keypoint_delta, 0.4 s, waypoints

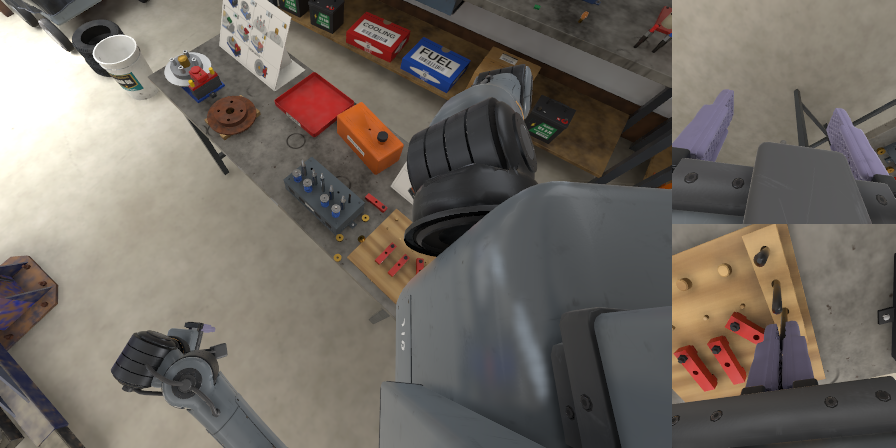R 349 903 212, 0 100 0, 62 0 -79, 7. L -301 718 -23, 0 100 0, 9 0 100, 94. Base. Head -85 68. Camera 1020, 0 93 38, 100 0 0

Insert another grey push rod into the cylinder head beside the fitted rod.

R501430517504499494496499504 L500500500
